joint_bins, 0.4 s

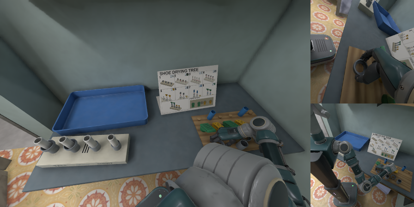R joints -44 24 67 95 86 -98 -89, 94 -497 843, -4 6 -100, 76 65 1, 53, tips 15 13 124, 24 81 126, 6 82 125, -10 40 66, -21 40 59. Torso joints 756. Base. Head -37 48. Camera 112 -52 1476, 53 -40 -75, -60 -80 0

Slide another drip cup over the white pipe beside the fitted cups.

125 129 134 135 133 123 135 96 129 133 127 128 124 128 128 124 128 128 128 125 129 129 125 128 128 128 128 128 128
